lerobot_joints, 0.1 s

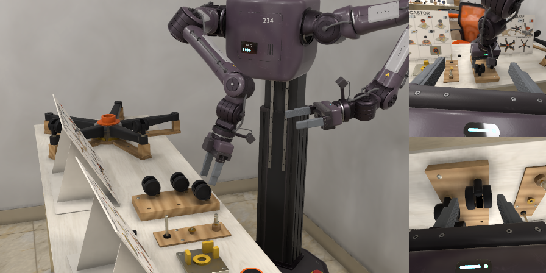R joints 96 -13 -127 71 -67 2 -144, 510 32 102, 24 -21 -95, 65 76 -1, 66. L joints 6 109 -68 129 41 31 -116, 379 243 278, 61 -78 -15, -79 -61 -2, 110. Torso joints 752. Base. Camera 1846 832 735, -81 -49 -31, -52 85 0
{"right_j1.pos": 96.1, "right_j2.pos": -13.1, "right_j3.pos": -126.6, "right_j4.pos": 71.1, "right_j5.pos": -66.6, "right_j6.pos": 2.4, "right_j7.pos": -143.8, "right_grip.pos": 60, "left_j1.pos": 6.4, "left_j2.pos": 109.0, "left_j3.pos": -68.1, "left_j4.pos": 129.4, "left_j5.pos": 41.4, "left_j6.pos": 30.8, "left_j7.pos": -115.8, "left_grip.pos": 100, "t1.pos": 751.7, "forward.pos": 0.0, "left.pos": 0.0, "turn_left.pos": 0.0}

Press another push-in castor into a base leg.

{"right_j1.pos": 92.9, "right_j2.pos": -12.8, "right_j3.pos": -126.8, "right_j4.pos": 67.9, "right_j5.pos": -66.2, "right_j6.pos": 0.3, "right_j7.pos": -146.3, "right_grip.pos": 60, "left_j1.pos": 6.6, "left_j2.pos": 109.7, "left_j3.pos": -68.1, "left_j4.pos": 129.9, "left_j5.pos": 41.7, "left_j6.pos": 30.9, "left_j7.pos": -115.4, "left_grip.pos": 100, "t1.pos": 749.0, "forward.pos": 0.1, "left.pos": 0.2, "turn_left.pos": 0.0}
